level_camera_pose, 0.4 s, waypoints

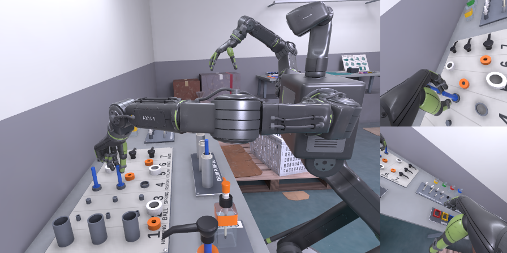R 164 79 1154, 0 100 0, -99 0 15, 96, tips 15 -12 123, 21 106 124, 4 106 125, -13 107 122, -28 104 102. L -243 337 637, 0 100 -1, 77 -1 -64, 24, tips 15 -28 124, 24 -66 125, 6 -66 125, -10 -40 66, -22 -39 60. Base. Camera 413, -1 31 95, 100 4 0
R541520539500600500401500515096t500500500i500500500m500500500r500500500l500500500 L439584409500600499577499436024t500500500i500500500m500500500r500500500l500500500 B500500500

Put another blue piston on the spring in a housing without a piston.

L439584409500600499577499436014t500495500i500505500m500507500
